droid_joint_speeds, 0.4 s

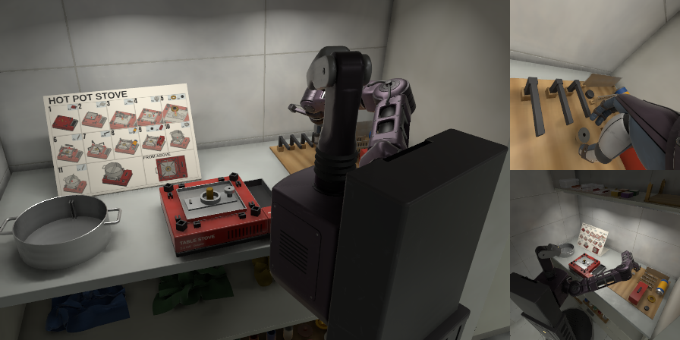R joints 125 58 -142 80 74 -76 98, 518 -488 71, 0 0 -100, 21 -98 0, 39, tips 12 13 104, 20 65 105, 5 65 105, -8 34 55, -18 33 50. Torso joints 537. Base. Camera -339 466 643, 69 -55 -47, -62 -79 1

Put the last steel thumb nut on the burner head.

[-0.05, 0.01, 0.00, -0.08, 0.02, 0.01, 0.00, 0.51, 0.000, 0.000, 0.000, 0.000, 0.000, 0.000, 0.000, 0.000, 0.000, 0.000, 0.000, 0.000, 0.000, 0.000, 0.000, 0.000, 0.000, 0.000, 0.000]
